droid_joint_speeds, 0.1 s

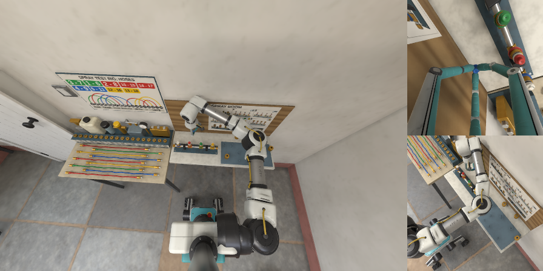R joints 94 11 -80 74 -105 94 124, 629 76 109, 19 -1 -98, -44 89 -9, 9, tips 0 -9 200, 10 6 200, -10 6 200. Torso joints 282. Base. Camera 125 -3 981, 47 1 -88, 1 -100 0

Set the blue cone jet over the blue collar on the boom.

[0.03, 0.02, 0.08, 0.55, 0.18, 0.23, 0.52, 1.00, 0.000, 0.000, 0.000, 0.000, 0.000, 0.000, 0.000, 0.000, 0.000, 0.000, 0.000, 0.000, 0.00]
